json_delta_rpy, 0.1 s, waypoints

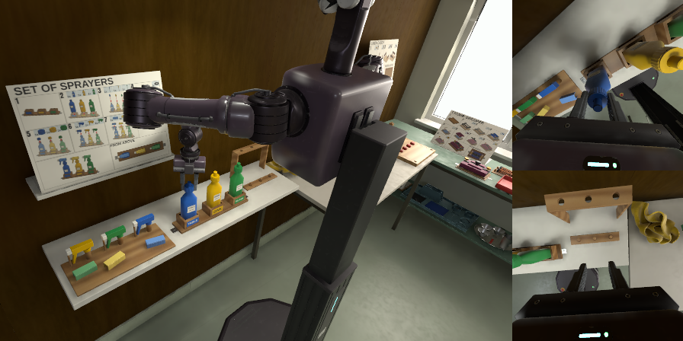R 413 -300 1052, 18 0 -98, -1 -100 0, 40. L 435 176 988, -6 5 -100, -62 -79 0, 35. Base. Camera -351 731 1691, 55 -65 -53, -70 -70 13

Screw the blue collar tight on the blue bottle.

{"right": {"position": {"x": 0.2, "y": 0.0, "z": 0.0}, "rotation": {"roll": -0.1, "pitch": 0.0, "yaw": 0.0}}, "left": {"position": {"x": -0.3, "y": 0.7, "z": 0.3}, "rotation": {"roll": -0.5, "pitch": 0.0, "yaw": -27.0}, "grip": 0.22}, "base": {"forward": 0.3, "left": -0.1, "turn_left": 0.0}}
